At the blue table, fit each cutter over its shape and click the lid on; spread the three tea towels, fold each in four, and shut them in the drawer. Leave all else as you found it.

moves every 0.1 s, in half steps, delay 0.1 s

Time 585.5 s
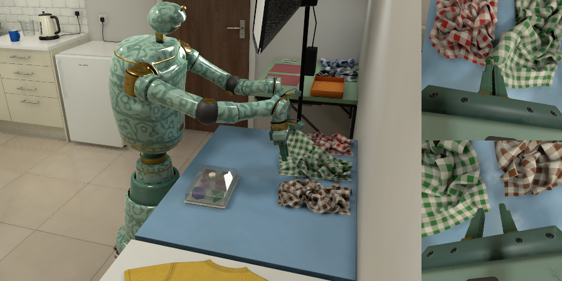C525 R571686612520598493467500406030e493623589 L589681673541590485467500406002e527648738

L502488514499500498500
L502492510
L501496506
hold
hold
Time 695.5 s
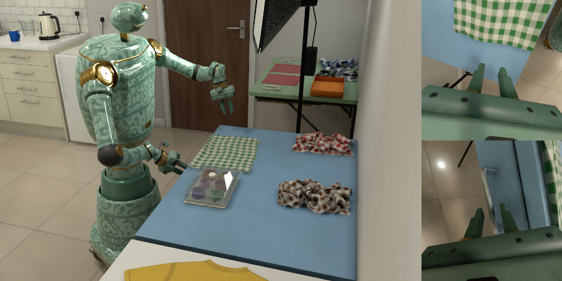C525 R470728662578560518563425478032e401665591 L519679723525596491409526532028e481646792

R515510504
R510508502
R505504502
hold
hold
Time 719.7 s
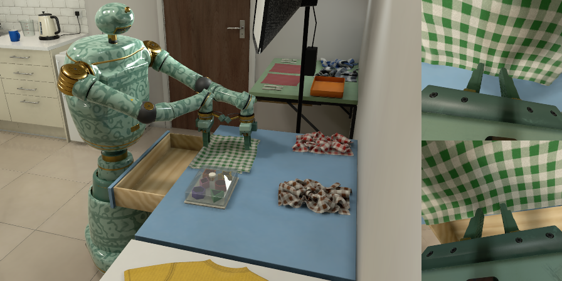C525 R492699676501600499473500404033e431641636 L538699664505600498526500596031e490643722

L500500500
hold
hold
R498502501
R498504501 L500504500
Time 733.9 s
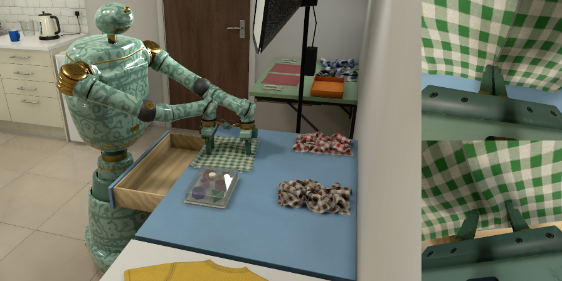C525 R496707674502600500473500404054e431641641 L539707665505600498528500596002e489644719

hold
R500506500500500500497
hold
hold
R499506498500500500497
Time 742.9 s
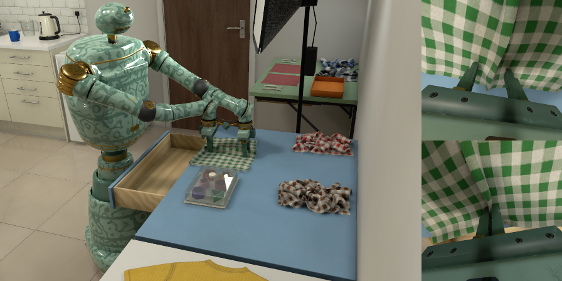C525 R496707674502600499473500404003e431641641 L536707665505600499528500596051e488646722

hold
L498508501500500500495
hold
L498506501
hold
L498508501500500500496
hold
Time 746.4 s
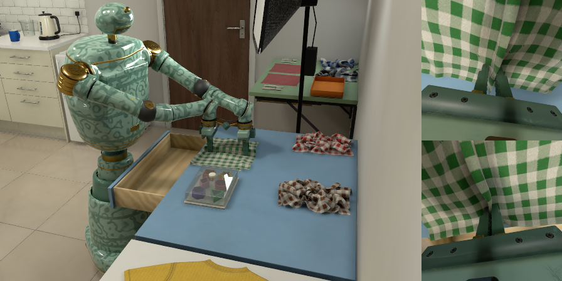C525 R496707674502600499473500404003e431641641 L536707665506600498528500596015e488647722

hold
hold
L498506501501500502497
L498508501501500502505
hold
hold
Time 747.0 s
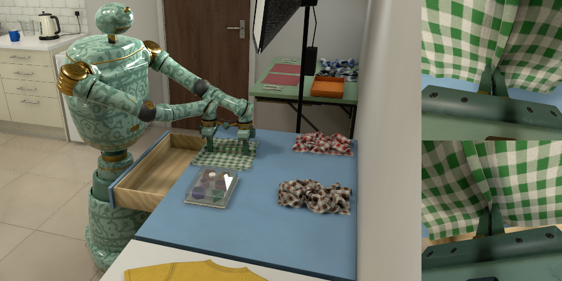C525 R496707674502600499473500404003e431641641 L536707665505600498528500596005e488646722

L500508503500500500495
hold
hold
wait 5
R500494500 L500502503
R500488500500498500500 L498494504500498500500
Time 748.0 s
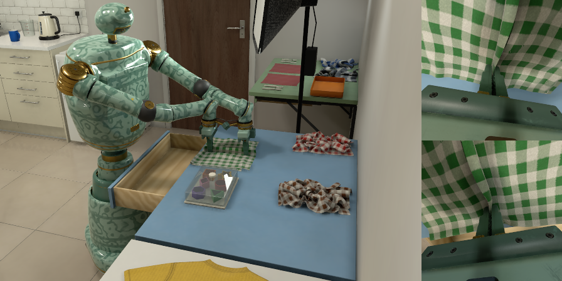C525 R496707674502600499473500404003e431641641 L536707665505600498528500596003e488646722

R499474498500496500500 L497478503500496500500
R497462500500496500500 L496462501503496500500
R494452499 L494452502503496500500
R493448501500498500500 L493448504
R491448502 L494446505500498500500
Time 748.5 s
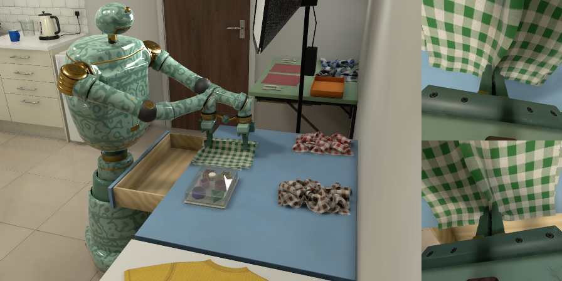C525 R495697674502600500475500403003e432640638 L535699665506600499525499597003e490645724

R491446502498498501500 L494446505
R490446500498498501500 L491446505
R490448500501498502500 L491446505498498501500
R487450497501494502500 L491448508498494501500
R486450496500490500500 L488452510501490502500
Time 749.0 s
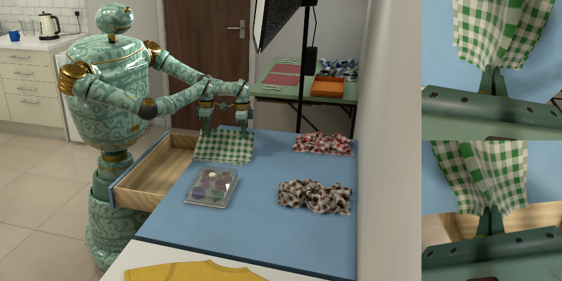C525 R493683674502600500477500403003e433636633 L533684667506600498523500597003e492642727

R484452493500486500500 L483454511501486502500
R480456491498482501500 L481454515501482502500
R478458489498480501500 L480456516500480503500
R478460489500482500500 L481458518500480503500
R481464490500484500500 L483466514500484503500
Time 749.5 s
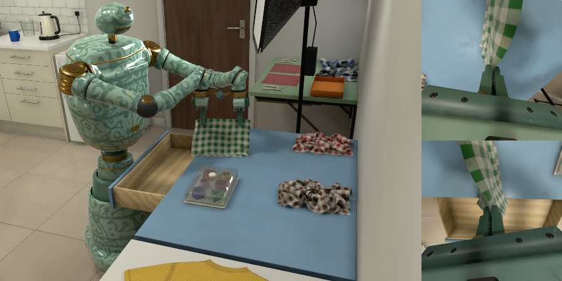C525 R488670672502600500492500400003e434631626 L529672670505600500508500600003e496637732

R485472491498486501500 L488472510500488503500
R489482493500492503500 L492482509501492502500
R493488498501496502500 L494488505500494500500
R497494500500496500500
hold
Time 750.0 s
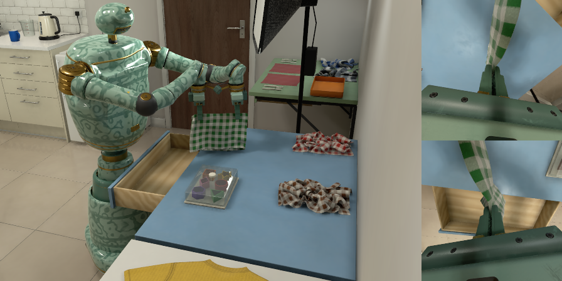C525 R485664670502600500501500400003e434627621 L527666673504600500499500600003e498632736

R498500501500500500500
hold
hold
hold
hold
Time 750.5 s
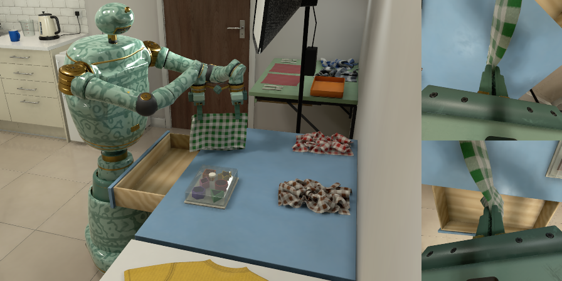C525 R485665670502600500501500400003e434627621 L527666673504600500499500600003e498632736

hold
R497498500
hold
hold
hold
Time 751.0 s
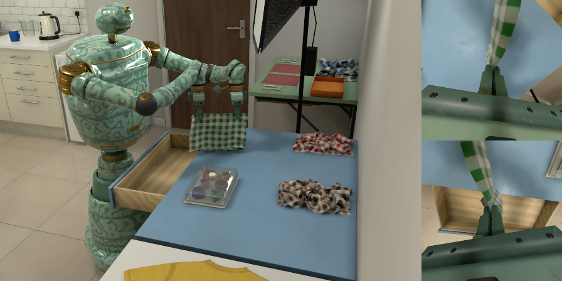C525 R485664670502600500501500400003e434627621 L527666673504600500499500600003e498632736

R496498498500498500500 L496498501500496500500
R493498495500494500500 L491496502500494500500
R488498489497488500500 L484496503498488501500
R483498483497484500500 L475496505497484500500
R479496478497480500500 L469496507497480500500
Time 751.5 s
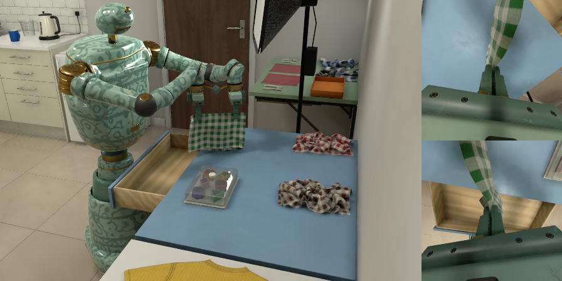C525 R484664669502600499506499400003e434627619 L525666673503600500494500600003e499631738

R476496473496478501500e489508473 L465496508496476501500
R476496473496476501500 L464494506496476501500
R477498475496476501500 L464494506497476500500
R477496472497476500500e488492466 L465494505497476500500
R476496473497476500500e487486465 L465496505496476501500
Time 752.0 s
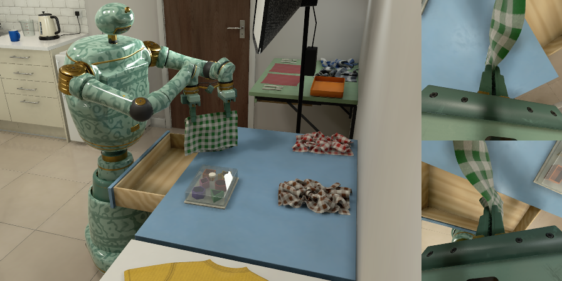C525 R477664661503600496529496404003e430628612 L515665675505600497471504595003e499630744

R476496473496476501500 L465496508496476501500
R477496475496476501500 L465496508496476501500
R477496475497476500500 L464496506496476501500
R476498473497476500500 L465494505497476500500
R477498472494476499500e483488467 L464496501497478500500
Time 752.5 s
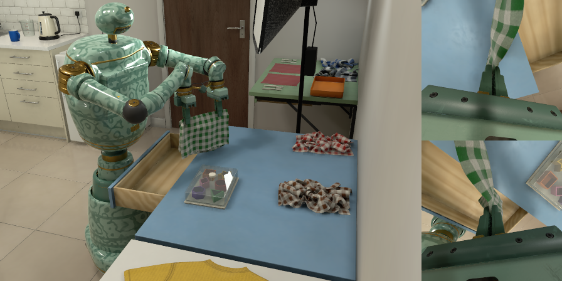C525 R471663654504600495550493414003e426627603 L505664676506600495449508586003e500628749

R479498471494476499500 L462498498497478500500
R481500467496478498500 L459500494496476498500e501500494
R481504464497478497500 L457502489496476498500
R481504461496476495500e471510467 L456504484496476498500
R481504461496476495500e471502464 L455504483495476497500
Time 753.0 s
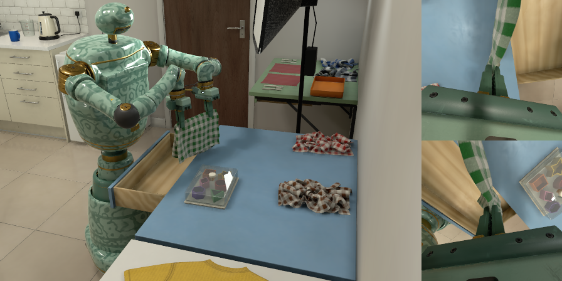C525 R466663645508599492568488427003e420628594 L495664675509599493432511572003e500626748

R482504463497476497500 L455504483495476497500
R482504463497478497500 L455504483495476497500
R484504461495478497500 L455502483496478498500
R482504463495476497500 L456504484496478498500
R482504463496476495500 L456504484495476497500
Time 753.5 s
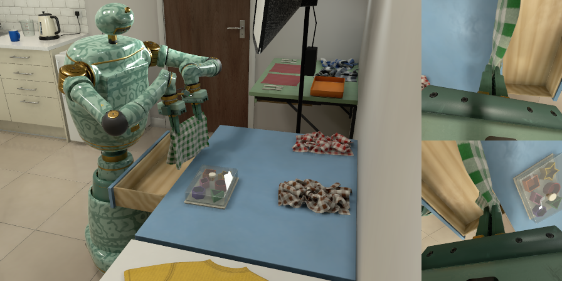C525 R461664634514599491582483445003e411631586 L482665670514599492418516555003e501624741

R482508463496478495500 L455506483495476497500
R482514465496480495500e457520479 L459514482496480495500
R483522467496482495500e452526482 L464524481496482495500
R482532468496486493500 L467534478496488493500
R482544468496492488500 L470544476495492491500e484534459
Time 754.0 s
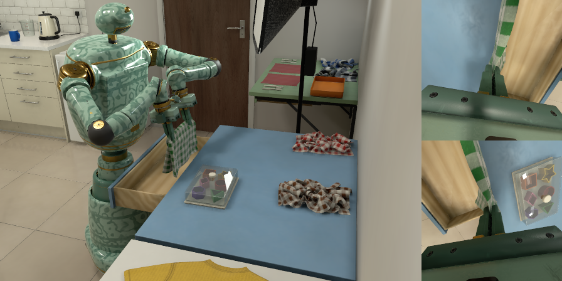C525 R456669625520598492590478462003e399638580 L472670665521597491410522537003e500622731

R483550470496496488500 L471548474494494489500e481542461
R482550471494496489500 L474548475494494489500e478538464
R484542477495496491500 L478542479495496491500
R488534482496496493500 L482532484496496493500
R493522488498496494500 L490522490
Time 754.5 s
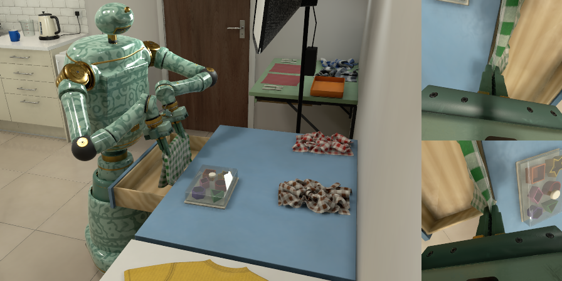C525 R452681617529595489589469467003e382653581 L465681659529595489411531532003e495631720

R495514494 L495514494500500497500
R497506497499500498500 L497506497499500498500
hold
hold
L500498503
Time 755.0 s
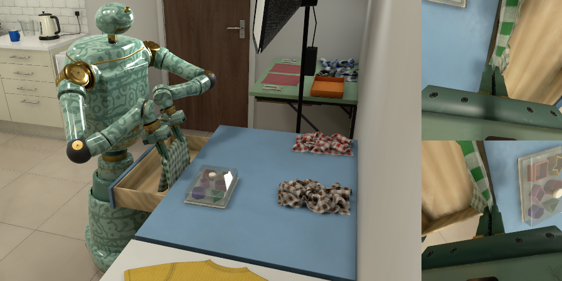C525 R451684615532594488589466469003e377655582 L463685657532594488411534531003e493634718

hold
hold
hold
hold
hold
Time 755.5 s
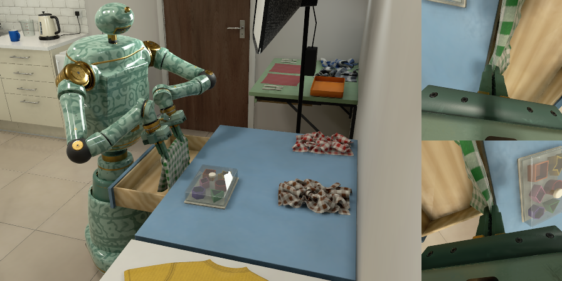C525 R451684615532594489589466469003e377655582 L463685657532594488411534531003e493634718

hold
hold
hold
hold
hold
